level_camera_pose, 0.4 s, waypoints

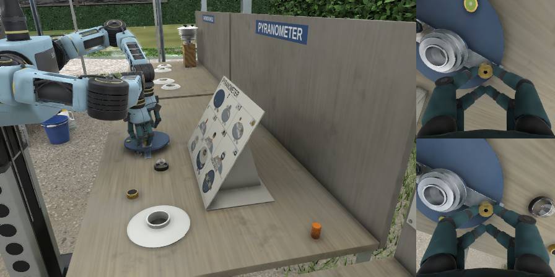R -256 443 985, 0 100 0, 62 0 -78, 19, tips 18 -17 131, 19 18 131, -19 7 127, -19 -6 127. L -251 443 1135, 0 100 0, -65 0 76, 19, tips 19 17 131, 19 -18 131, -19 -6 127, -19 6 127. Base. Camera 498, -1 41 91, 100 3 0
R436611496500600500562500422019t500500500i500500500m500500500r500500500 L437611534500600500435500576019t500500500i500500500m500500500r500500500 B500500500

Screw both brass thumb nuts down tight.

R438611495504599511592501461030t500494500i500504500m500506501r500494501 L435611535497599487405501530029t500505500i500496500m500496500r500504500
